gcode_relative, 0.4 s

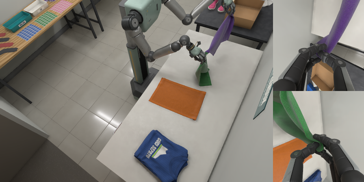R 659 -119 1133, 70 9 -71, 71 -4 70, 0, tips 0 -6 142, 23 -5 144, 0 11 149, -23 -7 141. L 652 509 1152, 62 0 -78, -78 -9 -62, 1, tips 0 7 143, 23 12 141, 0 -12 149, -23 2 143. Base. Camera 885 -1110 2266, -40 37 -84, 82 56 -14

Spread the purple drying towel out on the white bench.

T2 G91 G1 X0.0 Y0.0 Z0.0 A0.0 B0.0 C0.0 S0.0
